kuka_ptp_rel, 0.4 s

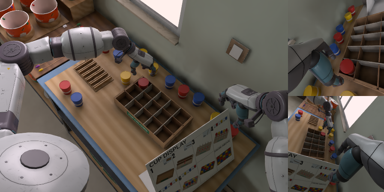R joints 140 73 -78 105 112 -79 -14, 652 -360 390, 0 0 -100, 64 77 0, 48, tips 22 11 153, 22 104 155, 8 55 93. L joints 125 40 -95 86 105 -51 -25, 848 90 117, 3 1 -100, -42 91 0, 47, tips 21 -12 153, 22 -104 155, 9 -55 88. Torso joints 335. Camera 112 -285 1169, 49 24 -84, 48 -88 2

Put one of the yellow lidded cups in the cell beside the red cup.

R: PTP_REL {A1 0.38, A2 0.06, A3 0.24, A4 0.06, A5 0.14, A6 -0.32, A7 0.15}
R: GRIP(48.3)
L: PTP_REL {A1 -1.98, A2 -4.86, A3 4.35, A4 -17.13, A5 7.57, A6 -6.93, A7 -25.00}
L: GRIP(48.1)
L: SET_middle({middle_x 0.0, middle_y 0.3, middle_z 2.1})
SET_torso({t1 -3.1})
